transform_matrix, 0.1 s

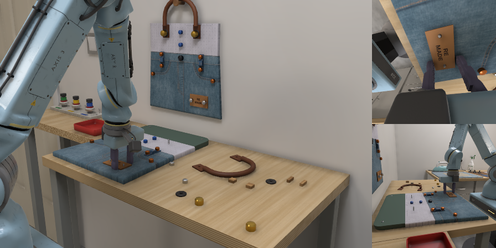R 414 60 29, 0 11 -99, 100 0 0, 41. Camera -172 -667 393, 74 62 -27, 64 -77 -1
matrix: 0.004 1.000 0.002 0.414 0.994 -0.004 0.109 0.060 0.109 0.002 -0.994 0.029; gripper: 0.041

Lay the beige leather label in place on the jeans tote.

matrix: 0.004 1.000 0.002 0.414 0.994 -0.005 0.109 0.060 0.109 0.002 -0.994 0.029; gripper: 0.048
